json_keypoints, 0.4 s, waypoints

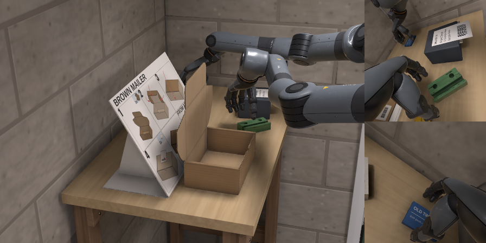R 597 -695 31, 4 6 -100, 96 -27 2, 77, tips 17 0 123, 28 93 124, 6 94 125, -17 94 121. L 418 -373 80, -11 4 -99, -44 89 8, 72, tips 17 -3 124, 28 -91 125, 6 -91 125, -17 -91 121. Base. Camera 530 1206 773, 5 -91 -42, -100 -5 -2
{"right": {"points": [592.9, -702.0, 150.2, 550.8, -681.3, 29.7, 643.6, -707.9, 31.4], "thumb": [16.9, 0.1, 123.5], "index": [27.8, 92.8, 124.5], "middle": [5.6, 93.5, 124.6], "ring": [-16.8, 94.0, 121.1]}, "left": {"points": [431.2, -377.6, 199.5, 398.1, -331.9, 84.1, 438.4, -413.8, 76.5], "thumb": [16.9, -2.8, 123.5], "index": [27.6, -91.0, 125.1], "middle": [5.6, -90.8, 124.6], "ring": [-16.6, -91.2, 121.0]}, "base": [0.0, 0.0, 0.000]}

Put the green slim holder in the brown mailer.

{"right": {"points": [593.4, -702.6, 149.5, 551.2, -681.8, 28.9, 644.2, -708.4, 30.6], "thumb": [17.0, -0.4, 123.6], "index": [27.4, 93.0, 124.4], "middle": [5.6, 93.7, 124.6], "ring": [-17.0, 94.0, 121.1]}, "left": {"points": [411.5, -381.1, 173.5, 384.3, -353.8, 50.9, 426.1, -435.1, 57.8], "thumb": [17.0, -3.1, 124.4], "index": [27.6, -90.0, 125.1], "middle": [5.6, -89.8, 124.6], "ring": [-17.0, -91.0, 121.0]}}
